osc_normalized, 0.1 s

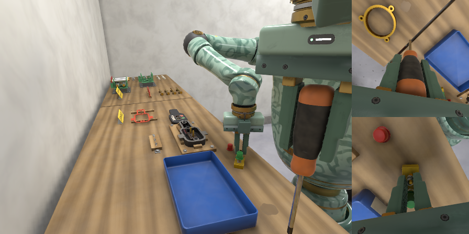R 324 -10 41, -1 0 -100, -93 37 1, 11. L 445 338 263, -1 0 -100, 53 -85 0, 29. Base. Camera 620 504 375, -17 -92 -35, -98 20 -5

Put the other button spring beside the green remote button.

[0.001, -0.006, -0.012, 0.000, 0.000, 0.000, 0.86, 0.000, 0.000, 0.000, 0.000, 0.000, 0.000, 1.00, 0.000, 0.000, 0.000]
